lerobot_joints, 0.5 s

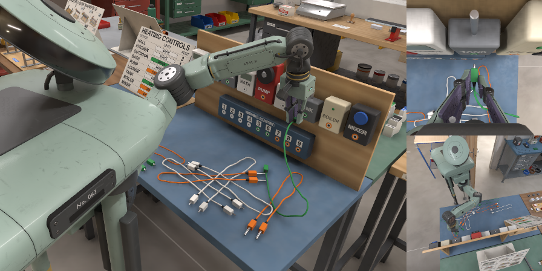R joints -7 114 71 75 -97 -104 -53, 718 -330 1065, 26 -9 -96, -34 -94 0, 14. Torso joints 571. Base. Camera -258 -466 1558, 78 35 -52, 44 -90 5
{"j1.pos": -6.6, "j2.pos": 114.5, "j3.pos": 71.1, "j4.pos": 75.4, "j5.pos": -97.1, "j6.pos": -104.0, "j7.pos": -53.2, "grip.pos": 12, "t1.pos": 571.4, "forward.pos": 0.0, "left.pos": 0.0, "turn_left.pos": 0.0}

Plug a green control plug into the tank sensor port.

{"j1.pos": -5.2, "j2.pos": 114.3, "j3.pos": 71.8, "j4.pos": 72.5, "j5.pos": -96.1, "j6.pos": -103.9, "j7.pos": -51.4, "grip.pos": 0, "t1.pos": 571.4, "forward.pos": 0.0, "left.pos": -0.1, "turn_left.pos": 0.0}
